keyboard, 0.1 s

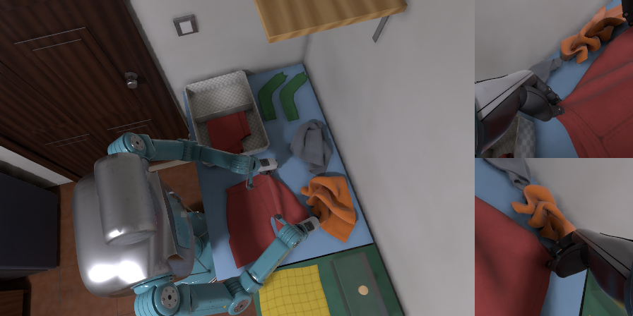R 199 1227 172, 1 100 1, 91 -1 41, 0, tips 17 44 122, 26 56 125, 5 57 125. L 52 1189 405, 6 100 2, -93 6 -37, 1, tips 16 -34 125, 22 -50 126, 9 -51 126. Base. Camera 2044, -7 93 37, 100 7 0

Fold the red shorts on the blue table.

R> a1 r4 middle 0 -1 0 L> x1
